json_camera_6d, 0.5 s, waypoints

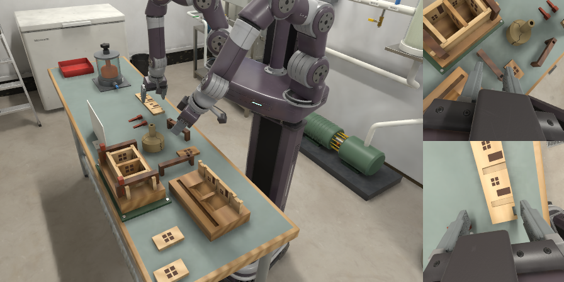R -275 -205 1485, -23 58 78, 88 -22 43, 86. L -107 -48 1026, -52 47 71, 35 -65 68, 36. Base. Camera 782, 3 -81 -58
{"right": {"position": [-0.275, -0.205, 1.485], "rotation": [-0.418, -0.785, 0.458, 0.878, -0.219, 0.425], "gripper": 0.086}, "left": {"position": [-0.107, -0.048, 1.026], "rotation": [-0.781, -0.600, -0.173, 0.347, -0.648, 0.678], "gripper": 0.036}, "base": [0.000, 0.000, 0.000]}

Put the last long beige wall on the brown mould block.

{"right": {"position": [-0.278, -0.209, 1.513], "rotation": [-0.468, -0.807, 0.361, 0.845, -0.290, 0.448], "gripper": 0.086}, "left": {"position": [-0.129, -0.045, 0.997], "rotation": [-0.743, -0.670, 0.008, 0.451, -0.492, 0.745], "gripper": 0.036}, "base": [0.000, 0.000, 0.000]}
